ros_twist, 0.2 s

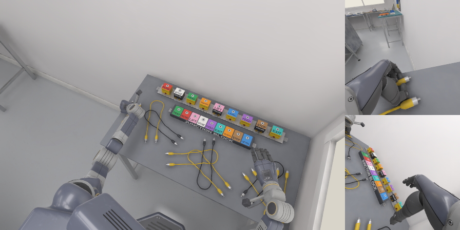R 540 -300 237, 52 9 -85, 68 57 47, 96, tips 15 -12 123, 21 106 124, 4 106 125, -13 107 122, -28 104 102. L 672 463 -4, 50 7 -86, 13 -99 -1, 4, tips 18 -31 106, 19 -57 108, 6 -43 73, -10 -40 66, -21 -39 59. Base. Camera 116 -141 1236, 42 24 -87, 45 -89 -3

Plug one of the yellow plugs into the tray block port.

right_twist: {linear: {x: 0.000, y: 0.000, z: 0.000}, angular: {x: 0.00, y: 0.00, z: 0.00}}
right_gripper: {position: 0.096}
right_thumb: {thumb_x: 0.000, thumb_y: 0.000, thumb_z: 0.000}
right_index: {index_x: 0.000, index_y: 0.000, index_z: 0.000}
right_middle: {middle_x: 0.000, middle_y: 0.000, middle_z: 0.000}
right_ring: {ring_x: 0.000, ring_y: 0.000, ring_z: 0.000}
right_little: {little_x: 0.000, little_y: 0.000, little_z: 0.000}
left_twist: {linear: {x: 0.000, y: 0.000, z: 0.000}, angular: {x: 0.00, y: 0.00, z: 0.00}}
left_gripper: {position: 0.000}
left_thumb: {thumb_x: 0.003, thumb_y: -0.032, thumb_z: -0.017}
left_index: {index_x: 0.003, index_y: 0.032, index_z: -0.018}
left_middle: {middle_x: 0.000, middle_y: 0.000, middle_z: -0.005}
left_ring: {ring_x: 0.000, ring_y: 0.000, ring_z: -0.005}
left_little: {little_x: 0.000, little_y: 0.000, little_z: -0.005}
cmd_vel: {linear: {x: 0.000, y: 0.000}, angular: {z: 0.00}}
